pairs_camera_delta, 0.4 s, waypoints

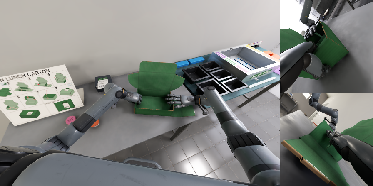R 258 93 751, -57 37 73, -82 -33 -47, 28, tips 58 103 74, 33 143 95, 6 153 101, -22 148 92. L -30 71 727, 13 40 91, -99 3 13, 4, tips 17 -40 121, 25 -60 124, 6 -61 124, -14 -64 120. Base. Head 8 52. Camera 1446, 0 -62 -79

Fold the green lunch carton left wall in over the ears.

R: position x=+0 y=+9 z=+7 rotation rx=-0.2 ry=+1.3 rz=-1.3 grip=-3 thumb thumb_x=+1 thumb_y=+0 thumb_z=+0 index index_x=-1 index_y=-4 index_z=+5 middle middle_x=+0 middle_y=-1 middle_z=+1 ring ring_x=+2 ring_y=-13 ring_z=+14 | L: position x=+1 y=+0 z=+1 rotation rx=+0.0 ry=+1.0 rz=-0.7 grip=-4 thumb thumb_x=+3 thumb_y=-17 thumb_z=-7 index index_x=-1 index_y=+14 index_z=-5 middle middle_x=+0 middle_y=+6 middle_z=-3 ring ring_x=+0 ring_y=+2 ring_z=+0 | base forward=+0 left=+0 turn_left=+0.0
